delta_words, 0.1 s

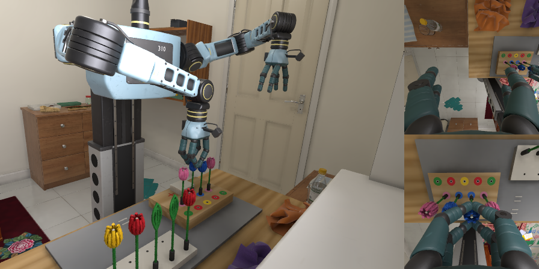R -6 289 717, 0 100 0, -64 0 -77, 0, tips 19 -4 130, 19 6 131, -19 5 131, -19 -5 131. L 265 60 918, 0 100 0, -65 0 -76, 112, tips 19 66 131, 19 -66 131, -19 -66 131, -19 66 131. Base. Camera 465, 2 27 96, 100 -7 0

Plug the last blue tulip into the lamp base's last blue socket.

R right 1 down 4 near 1 tipaway 0t500513493i500478488m500478487r500522487 L right 0 tipaway 0
